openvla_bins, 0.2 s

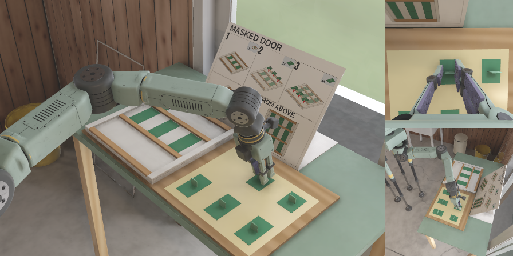R 181 114 1246, 26 66 70, 65 42 -64, 25. Camera 854, -1 -82 -58

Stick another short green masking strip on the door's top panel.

131 129 122 125 131 126 48
